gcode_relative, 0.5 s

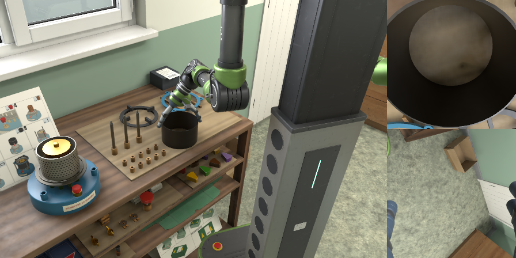R 211 -216 226, 55 3 -84, 84 5 55, 126, tips 0 -75 146, 12 74 147, -12 74 147. L 351 271 91, 0 0 -100, -2 100 0, 126, tips 0 87 138, 12 -87 139, -12 -86 139. Base. Camera -818 644 909, 77 -29 -57, -33 -94 3

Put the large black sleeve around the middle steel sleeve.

T2 G91 G1 X-0.4 Y1.9 Z20.2 A-0.2 B0.1 C0.3 S126.1
T2 M100 (thumb) 0.0 -32.5 9.1
T2 M100 (index) 0.0 24.1 7.5
T2 M100 (middle) 0.0 23.2 7.8
